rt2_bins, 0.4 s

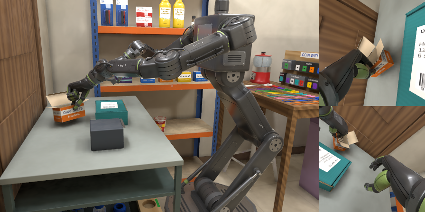R 515 -225 158, 24 0 -97, 97 -1 24, 52, tips 15 13 124, 24 80 126, 6 81 126, -10 40 66, -21 39 60. L 691 5 77, 37 24 -90, -69 71 -10, 0, tips 14 -42 124, 16 -54 126, 7 -45 63, -10 -42 56, -22 -41 51. Base. Camera 593 1127 372, -24 -94 -26, -97 24 2

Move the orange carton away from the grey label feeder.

0 128 128 128 128 128 128 116 128 128 128 128 128 128 128 128 128 128 128 128 128 128 128 128 111 108 128 127 121 255 129 128 128 128 128 128 128 128 128 128 128 128 128 128 128 128 128 128
